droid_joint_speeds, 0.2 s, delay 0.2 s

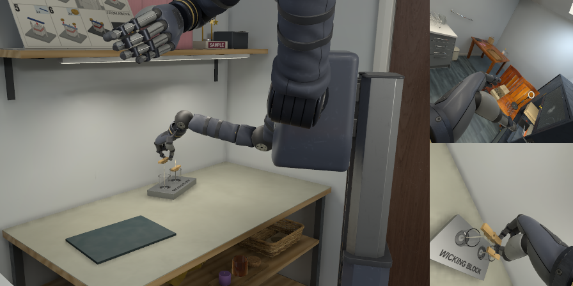R joints 27 37 -9 78 9 -65 4, 618 -518 146, -1 -44 -90, 99 -14 5, 4, tips 15 33 124, 16 59 125, 7 45 63, -10 42 56, -22 42 51. L joints 9 139 23 138 -96 110 14, 365 414 614, 77 50 -39, 55 -83 3, 96, tips 15 12 123, 21 -106 124, 4 -106 125, -13 -107 122, -28 -104 102. Torso joints 821. Base. Camera 23 1093 609, 23 -95 -23, -97 -24 1

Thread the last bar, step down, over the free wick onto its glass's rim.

[-0.04, -0.06, -0.02, -0.16, -0.06, 0.19, 0.04, 1.00, 0.000, 0.000, 0.000, 0.000, 0.000, 0.000, 0.000, 0.000, 0.000, 0.000, 0.000, 0.000, 0.000, 0.000, 0.000, 0.00, 0.00, 0.00, 0.00, 0.00, 0.00, 0.00, 0.00, 0.000, 0.000, 0.000, 0.000, 0.000, 0.000, 0.000, 0.000, 0.000, 0.000, 0.000, 0.000, 0.000, 0.000, 0.000, 0.000, 0.000, 0.000, 0.00]
